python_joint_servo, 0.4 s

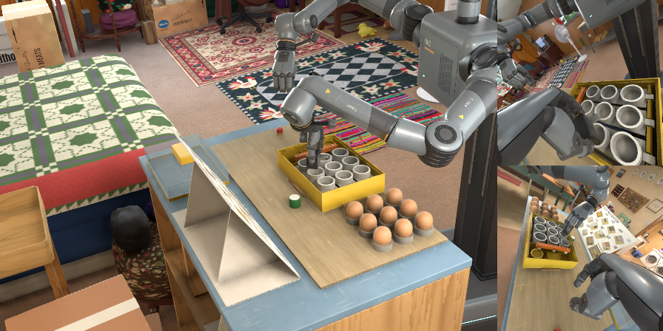R joints 87 89 -80 118 116 -49 -20, 542 -187 963, 0 0 -100, 48 88 0, 9, tips 17 29 123, 25 64 125, 6 44 75, -13 40 66. L joints 55 45 -33 88 105 -100 -68, 558 127 910, 0 -1 -100, 48 88 -1, 44, tips 17 -15 124, 26 -76 125, 6 -76 124, -14 -43 56. Torso joints 558. Base. Camera 950 1445 1704, -13 -85 -51, -98 20 -9
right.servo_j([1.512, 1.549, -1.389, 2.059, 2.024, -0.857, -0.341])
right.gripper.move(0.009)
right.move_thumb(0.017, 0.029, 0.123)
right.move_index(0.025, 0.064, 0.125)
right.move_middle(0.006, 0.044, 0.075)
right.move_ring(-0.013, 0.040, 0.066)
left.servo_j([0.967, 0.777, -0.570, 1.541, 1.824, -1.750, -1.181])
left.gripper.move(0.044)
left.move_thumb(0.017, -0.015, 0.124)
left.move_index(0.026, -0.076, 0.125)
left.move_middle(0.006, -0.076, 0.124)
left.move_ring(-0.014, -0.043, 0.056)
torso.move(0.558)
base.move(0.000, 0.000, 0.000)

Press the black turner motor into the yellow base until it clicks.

right.servo_j([1.512, 1.550, -1.388, 2.059, 2.025, -0.857, -0.342])
right.move_thumb(0.017, 0.028, 0.123)
right.move_ring(-0.013, 0.041, 0.066)
left.servo_j([1.189, 0.628, -0.804, 1.398, 1.939, -1.841, -1.456])
left.gripper.move(0.030)
left.move_thumb(0.019, -0.036, 0.120)
left.move_index(0.025, -0.065, 0.123)
left.move_middle(0.006, -0.065, 0.122)
